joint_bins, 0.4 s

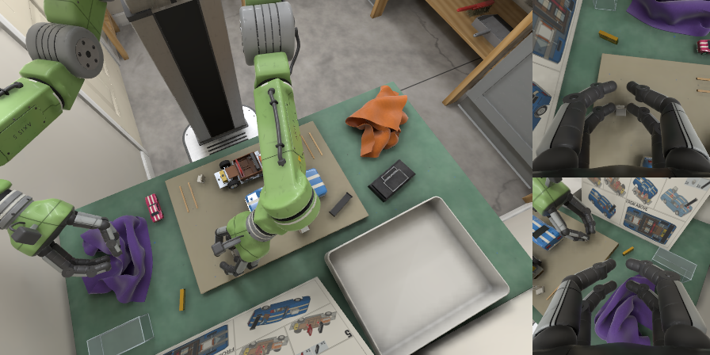R joints 35 -27 87 48 78 -107 61, 555 -313 150, 61 43 -67, 57 -82 0, 13, tips 18 -14 147, 18 14 146, -18 14 146, -18 -15 146. L joints -17 33 37 20 61 -92 46, 635 -118 52, 5 -58 -81, -100 -9 0, 13, tips 18 15 147, 18 -14 147, -18 -16 147, -18 16 147. Torso joints 736. Base. Camera 709 -37 643, -33 11 -94, 40 91 -3

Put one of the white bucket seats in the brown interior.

128 127 128 129 128 128 128 26 128 128 128 128 128 128 128 128 128 128 128 128 132 79 189 143 145 91 154 28 128 128 128 128 128 128 128 128 128 128 128 128 128 128 128 128
